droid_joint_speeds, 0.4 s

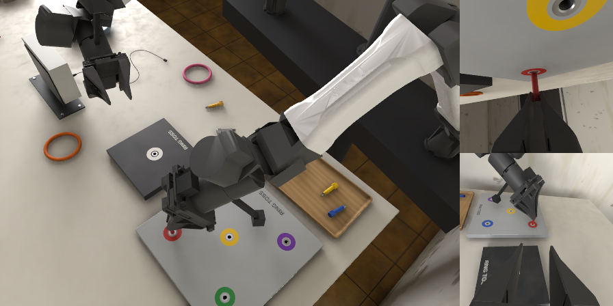R joints 7 66 41 46 24 113, 613 -62 966, 8 93 -36, 99 -4 9, 36. L joints 12 41 95 -10 81 -8, 625 164 852, 76 -32 -57, 40 92 2, 10. Camera 687 411 1406, -34 -48 -81, -85 53 4

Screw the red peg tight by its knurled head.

[0.00, 0.00, 0.00, 0.00, 0.00, 0.00, 0.52, -0.32, 0.42, -0.92, 1.15, -1.41, -1.36, 0.92]
